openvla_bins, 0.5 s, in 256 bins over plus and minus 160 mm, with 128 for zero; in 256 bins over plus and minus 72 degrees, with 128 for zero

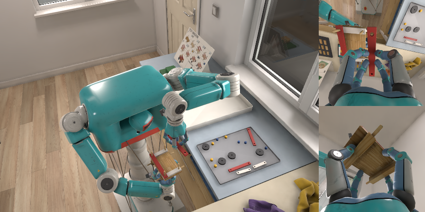R 25 256 1046, -7 -73 -68, 48 57 -67, 93, tips 0 -53 123, 39 0 123, 0 53 123, -41 0 124. L 69 150 1007, 7 74 67, 21 -67 72, 21, tips 0 17 122, 17 0 122, 0 -17 123, -17 0 123. Base. Camera 1203, -6 -73 -68

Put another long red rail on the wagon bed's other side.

128 128 128 128 128 128 159 128 128 128 128 128 128 128 128 128 128 128 128 114 150 128 128 132 132 13 128 128 128 128 128 128 128 128 128 128 128 128 128 128 128
